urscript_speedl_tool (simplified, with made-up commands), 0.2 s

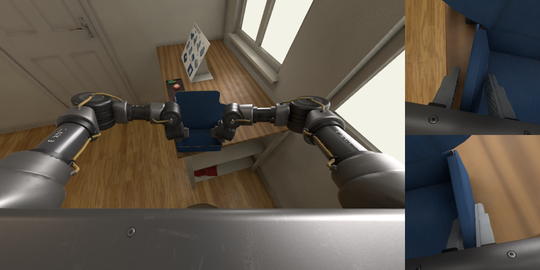R 92 645 436, -3 87 49, 100 1 4, 9. L -130 636 432, -8 87 49, 100 7 4, 36. Base. Head 0 56. Camera 1468, 0 83 56, 100 0 0

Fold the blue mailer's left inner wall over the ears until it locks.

right: speedl(in_tool([0.000, 0.000, 0.000, 0.00, 0.00, 0.00]), a=5)
right: rq_move(255)
left: speedl(in_tool([-0.011, -0.002, -0.001, 0.11, 0.02, 0.06]), a=5)
left: rq_move(255)
set_base([0.000, 0.000, 0.00])
set_head([0.00, 0.00])
